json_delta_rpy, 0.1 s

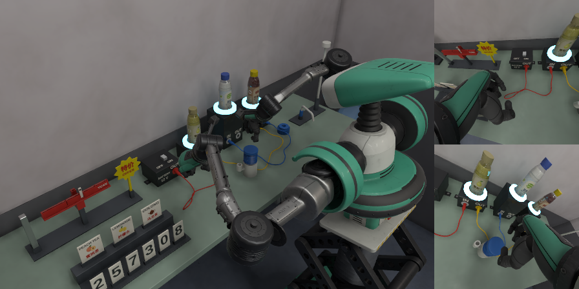R 461 47 184, 1 2 -100, 91 -42 0, 20, tips 17 22 106, 17 72 108, 6 44 74, -10 40 66, -21 39 60. L 443 328 193, 6 -41 -91, -87 -47 16, 14, tips 17 -26 106, 17 -68 108, 7 -44 74, -10 -40 66, -22 -40 59. Base. Camera -330 953 1012, 60 -55 -58, -68 -73 -1

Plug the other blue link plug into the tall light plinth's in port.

{"right": {"position": {"x": 0.0, "y": -0.1, "z": -1.5}, "rotation": {"roll": -0.5, "pitch": 0.2, "yaw": 0.5}, "grip": 0.22}}
